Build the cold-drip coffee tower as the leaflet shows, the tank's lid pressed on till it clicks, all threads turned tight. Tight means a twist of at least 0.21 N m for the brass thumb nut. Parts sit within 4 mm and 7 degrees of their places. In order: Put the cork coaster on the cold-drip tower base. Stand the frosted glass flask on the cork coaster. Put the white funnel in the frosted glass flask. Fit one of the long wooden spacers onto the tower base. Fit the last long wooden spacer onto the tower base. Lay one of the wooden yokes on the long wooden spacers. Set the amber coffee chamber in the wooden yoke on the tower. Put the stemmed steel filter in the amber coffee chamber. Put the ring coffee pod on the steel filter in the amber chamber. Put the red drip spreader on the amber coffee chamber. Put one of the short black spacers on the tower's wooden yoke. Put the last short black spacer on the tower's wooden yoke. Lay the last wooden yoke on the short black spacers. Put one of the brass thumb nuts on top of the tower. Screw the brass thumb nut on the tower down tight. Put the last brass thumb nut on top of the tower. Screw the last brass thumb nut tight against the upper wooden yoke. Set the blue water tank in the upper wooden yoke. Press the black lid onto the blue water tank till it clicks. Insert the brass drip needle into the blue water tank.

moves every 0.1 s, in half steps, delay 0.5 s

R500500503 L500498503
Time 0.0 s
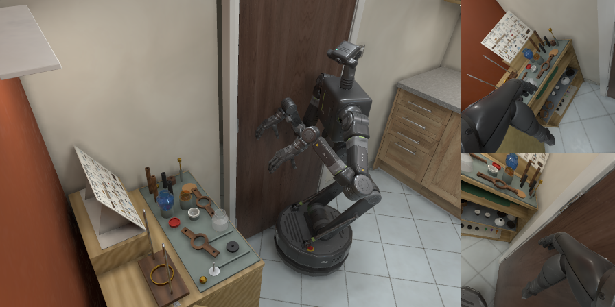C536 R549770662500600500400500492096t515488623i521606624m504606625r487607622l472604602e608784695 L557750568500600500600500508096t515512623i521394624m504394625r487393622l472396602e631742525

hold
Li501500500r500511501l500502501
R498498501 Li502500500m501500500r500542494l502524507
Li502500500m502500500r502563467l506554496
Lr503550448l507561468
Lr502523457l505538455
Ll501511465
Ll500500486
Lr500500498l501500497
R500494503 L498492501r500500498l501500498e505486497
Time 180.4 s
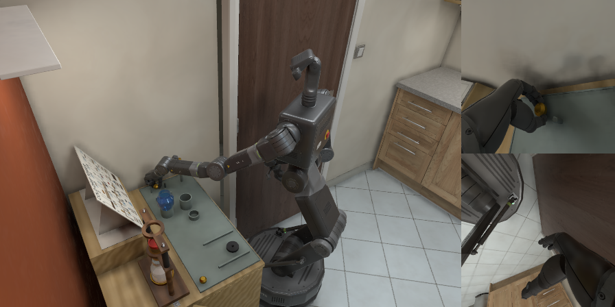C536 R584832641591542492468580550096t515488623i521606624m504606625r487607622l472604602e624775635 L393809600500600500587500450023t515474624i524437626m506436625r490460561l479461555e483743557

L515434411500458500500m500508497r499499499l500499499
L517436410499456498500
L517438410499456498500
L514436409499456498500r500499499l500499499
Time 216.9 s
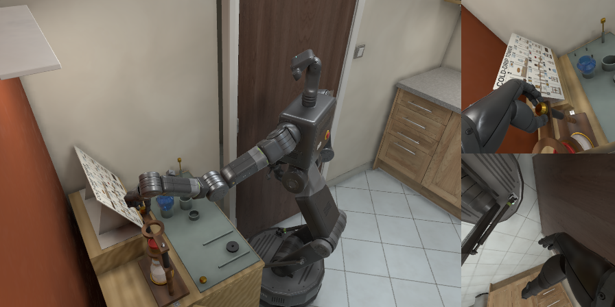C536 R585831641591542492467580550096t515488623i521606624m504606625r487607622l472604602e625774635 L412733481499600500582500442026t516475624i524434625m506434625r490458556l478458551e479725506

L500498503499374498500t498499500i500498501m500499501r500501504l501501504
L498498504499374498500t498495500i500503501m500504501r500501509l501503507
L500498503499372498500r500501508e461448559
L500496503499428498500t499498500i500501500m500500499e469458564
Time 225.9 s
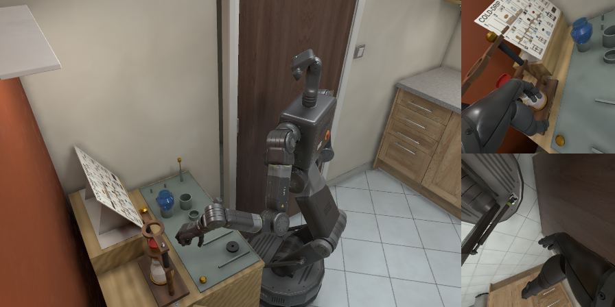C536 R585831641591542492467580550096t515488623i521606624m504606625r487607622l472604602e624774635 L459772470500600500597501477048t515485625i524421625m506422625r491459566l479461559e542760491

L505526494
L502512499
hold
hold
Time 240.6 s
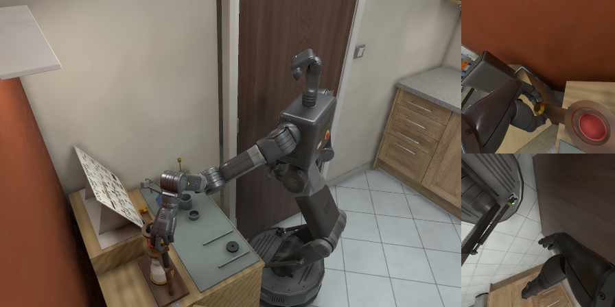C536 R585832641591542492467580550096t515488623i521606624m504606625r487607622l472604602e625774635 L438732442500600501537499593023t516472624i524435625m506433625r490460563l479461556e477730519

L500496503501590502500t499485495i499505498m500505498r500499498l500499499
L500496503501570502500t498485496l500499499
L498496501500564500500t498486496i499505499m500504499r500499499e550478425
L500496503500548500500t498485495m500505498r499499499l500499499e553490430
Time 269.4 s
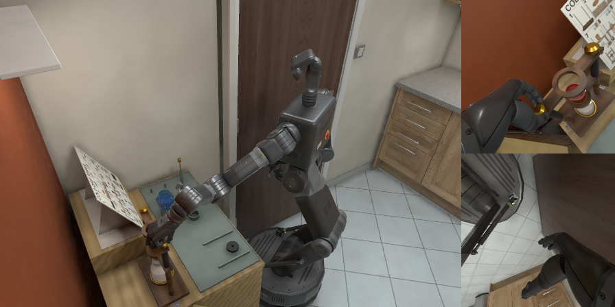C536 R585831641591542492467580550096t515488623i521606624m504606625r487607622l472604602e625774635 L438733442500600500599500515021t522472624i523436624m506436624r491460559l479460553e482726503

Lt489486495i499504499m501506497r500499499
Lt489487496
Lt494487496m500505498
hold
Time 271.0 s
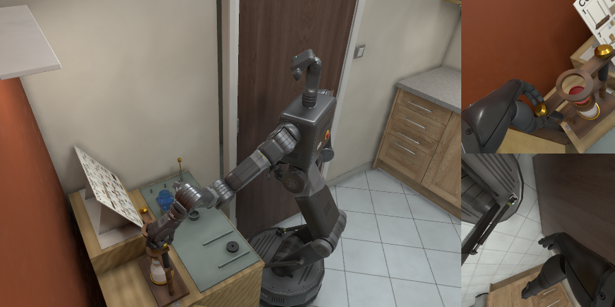C536 R585831641591542492467580550096t515488623i521606624m504606625r487607622l472604602e624774635 L438733441500600500589500546029t513476624i524431625m506432625r490457556l478458551e485733504

L501496502499416498500t501496500i500504500e458436530
L498496504499506498500t501494499i499501500m500501499
L498498504499582498500t503487497i499504499m500504498r500500498l500500498
L502498503498618501500t503481494i499508497m500508496r500500497
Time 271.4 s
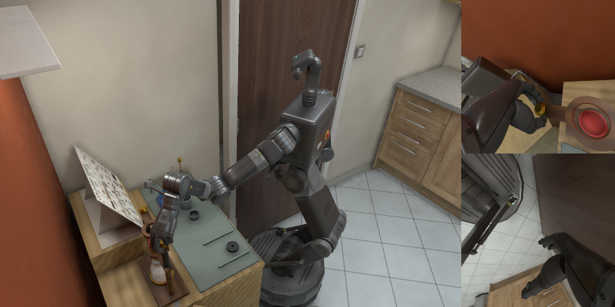C536 R585831641591542492467580550096t515488623i521606624m504606625r487607622l472604602e625774635 L438733442499600501526499597030t514476624i524431625m506431625r490458558l478460553e481734512

L502496503498626501500l501500497
L501496502498626501500t497482495i499509498m500510497r500500497l501499497
L501496502497624500500t494483495r500500497
L501496502500626500500t490484495l500500498
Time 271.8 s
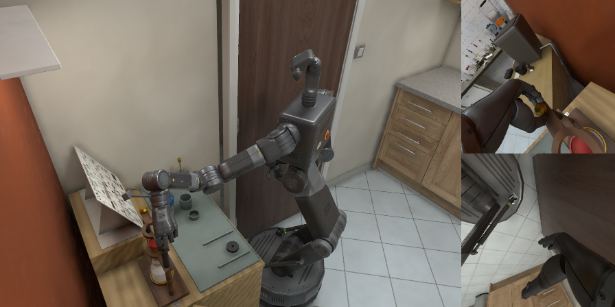C536 R585831641591542492467580550096t515488623i521606624m504606625r487607622l472604602e625774635 L438733441500600501475499597025t514474624i524434625m506434625r490459566l479461559e475726517

L504496499500626500500t489487496i499504499r500500497l500500498
L507496495500624500500t494488496i499503499m500509497l500500498
L507494493500612503500t493491498i500501500m500507498r500499497l500499498
L507494490500588503500t492495499i501500500m500505499l500499498
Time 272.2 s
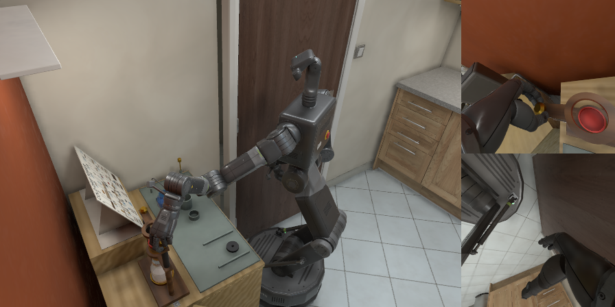C536 R585831641591542492468580550096t515488623i521606624m504606625r487607622l472604602e625774635 L438733442500600501552500585020t522470623i524436624m506435624r490459562l479461556e478732517

L506494491501566502500t489498500i501499500e526464440
L504494492500554500500t488503501i500498501m500502500r499499499l500499499
L503496490500552500500t486506502i500497501m500501500r499499500e537470439
L505496489500538500500t486508502i500497501r500500502l500500502e538478446
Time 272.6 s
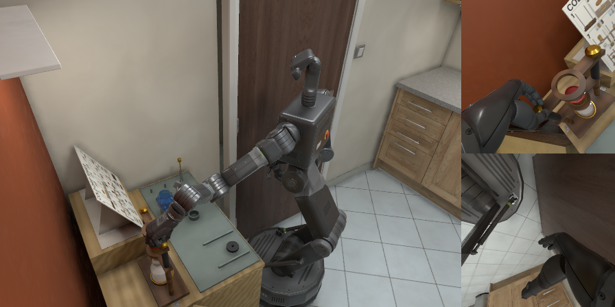C536 R585832641591542492468580550096t515488623i521606624m504606625r487607622l472604602e625774635 L437733443501600500598499518011t524465623i522442624m506436625r490460559l479460553e481727505

Lt485507503i500499501r500500503l501501503
Lt485509503r500501504l501501504
L502496489t485510504r500501503l501501503
L502496489499500498500r500501503l500501503
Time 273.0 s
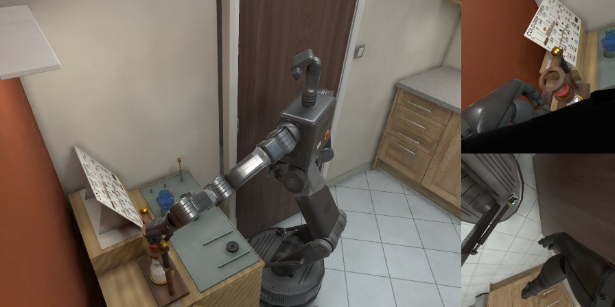C536 R585832641591542492468580550096t515488623i521606624m504606625r487607622l472604602e625775635 L437733443500600500595500468005t530459621i523440624m506438625r490459557l478459551e485720493

Lt485511504
Lr500500502
Lt489511503i500499500l501500501
Lt489513503i500497500m500498500r500500502l501500501
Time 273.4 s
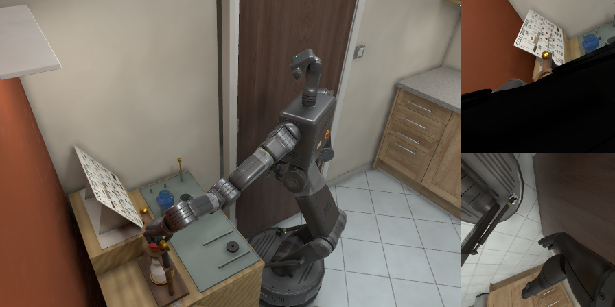C536 R585832641591542492467580550096t515488623i521606624m504606625r487607622l472604602e624774635 L438733443499600500588501452005t530457621i523438626m506438625r490459560l479459554e490718488

Lt489516503i501494500m500495500r500500502l500500502
Lt488518503i500493500m500493500r500500502
Lt487519503i500495500
Lt488511501
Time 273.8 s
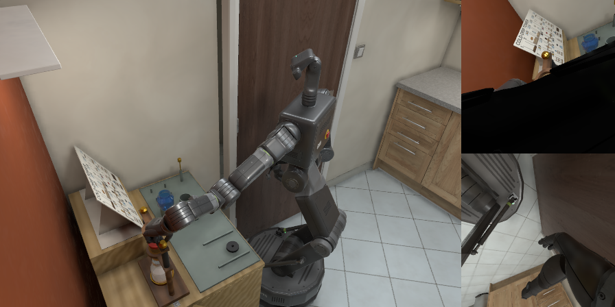C536 R585832641591542492467580550096t515488623i521606624m504606625r487607622l472604602e624774635 L438733443500600500588500452006t530458622i523438626m506437625r490460563l478460557e490718487

Lt492503500
Lt496499500
L500496507500486500500t499498500i500499500m500499500
L501498504500444500500i500499500
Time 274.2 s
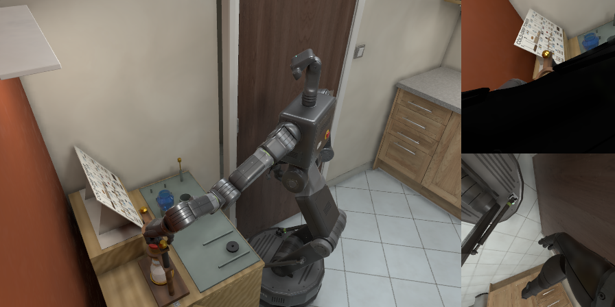C536 R585831641591542492467580550096t515488623i521606624m504606625r487607622l472604602e624774635 L438733441499600500588500452027t523473624i524432626m506432625r490459565l478461559e490718487

L500500503500404500500
L501500504500382500500
L499498506500376500500t501499500i500501500m500501500
L498496504499376498500
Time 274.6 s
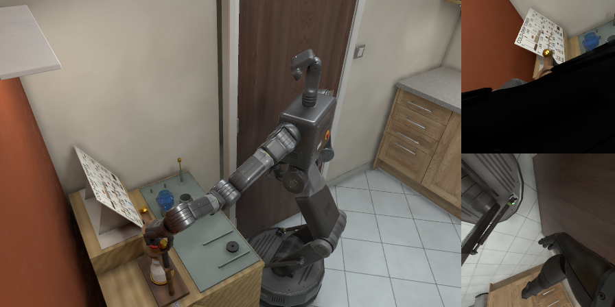C536 R585831641591542492467580550096t515488623i521606624m504606625r487607622l472604602e624774635 L438733441500600500588500453033t514478624i523430626m506430625r490459566l478461559e490718487

L498496504499390498500
L500496503500432500500
L500498503500472500500
hold
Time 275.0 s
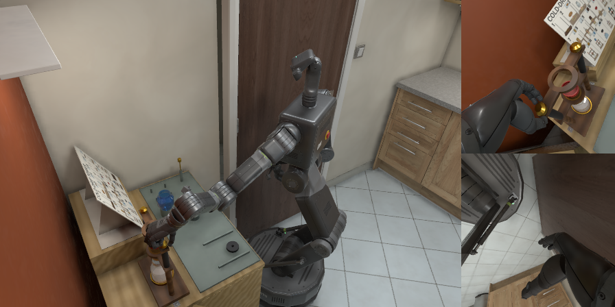C536 R585831641591542492467580550096t515488623i521606624m504606625r487607622l472604602e625774635 L438733441499600500599500514034t514477624i524429626m506429625r490459566l478461559e487728497

Lt500496500i500505500m500504500
Lt500495500i500506500m500505500
Lt500495500i500506500m500505500
Lt500500499i500501500m500505500
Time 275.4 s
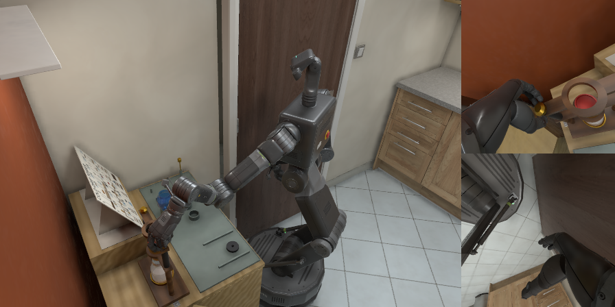C536 R585831641591542492467580550096t515488623i521606624m504606625r487607622l472604602e625774635 L438733442499600500573500568032t515477624i523430626m506430625r490459566l478461559e485735507

Lt501491497i499505498m500504498
L500498503t502479494i499511496m500508496r500500497l501500498
Lt503470490i498515495m499512494
Lt503469489i498515495m499513494r500500497l501499497
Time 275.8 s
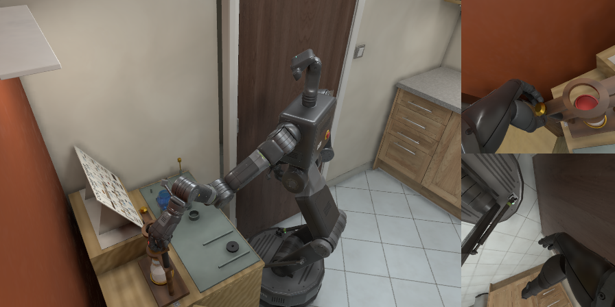C536 R585831641591542492467580550096t515488623i521606624m504606625r487607622l472604602e625774635 L438733442500600500573500569026t515474625i524434626m506434625r490459566l478461559e484735507

L500496503498504501500r500500497
L498496504500516500500t504471489l500500498
L496496505500528500500t504473490i498514496m500512495r500500497l500500498
L496496505500536500500t503475491i498513496l500500498
L497496507500538500500t502476492i498512496m500510496r500499497l500499498
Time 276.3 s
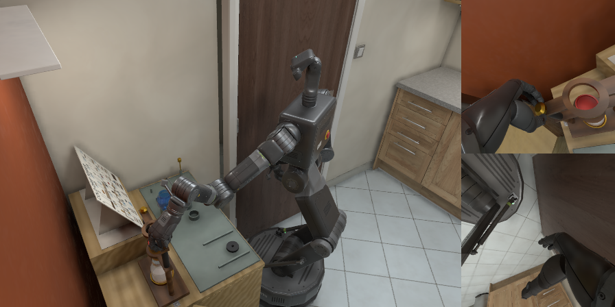C536 R585831641591542492467580550096t515488623i521606624m504606625r487607622l472604602e625774635 L438733442500600500573500569022t515472624i524436625m506435625r490459563l479460557e484735507

L497496507500538500500t500477492l500499498
L496496508500536500500t499479493i498511497m501508497r500499498l500499498
L499496508500536500500t497479493m501507497r500499498l500499498
L499498508500534500500t496480494
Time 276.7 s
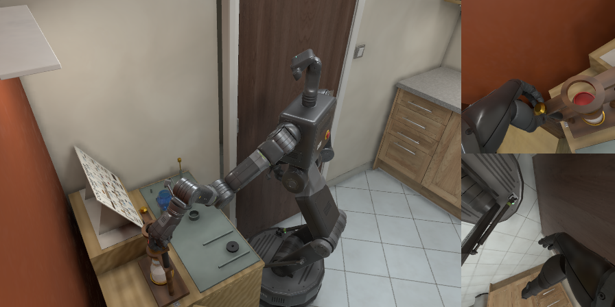C536 R585831641591542492467580550096t515488623i521606624m504606625r487607622l472604602e625774635 L438733442500600500581500559021t516472624i524436625m505436625r490460560l479460555e485735506

L499498508500524500500t494480494r499499499
Lt493481494r499499499
Li499511497
Li499507497
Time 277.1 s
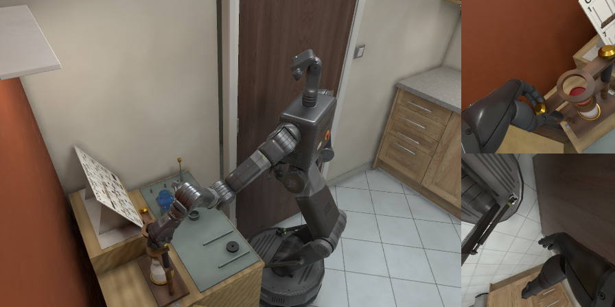C536 R585831641591542492467580550096t515488623i521606624m504606625r487607622l472604602e624774635 L438733441500600500592500539021t520472624i524436625m505437624r490459557l478459552e486733503

Lt496482494i499505498
hold
Lt496481493i499506498
L498498501t495480493i499507498m500510496
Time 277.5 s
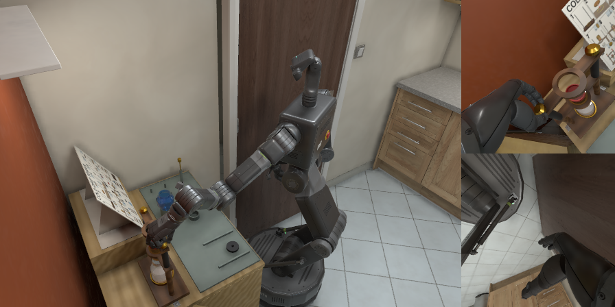C536 R585831641591542492467580550096t515488623i521606624m504606625r487607622l472604602e624774635 L438733442500600500597500526020t518472624i524438625m506435625r490457556l478458551e486732501

hold
Lt495478493m500511496
Li498507498
hold
Lt496481494m500510497
Lt498491498i500503499m500504499
